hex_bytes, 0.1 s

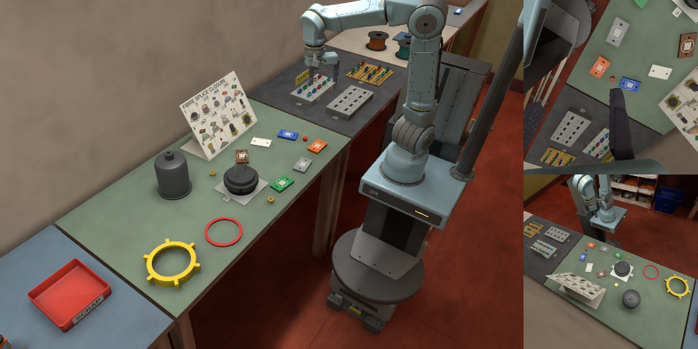R 175 668 1251, 3 99 -12, -99 1 -17, 72. Camera 1040, 0 66 75, 100 0 0

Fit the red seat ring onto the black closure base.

8EC8AF8487BE83A95B71D
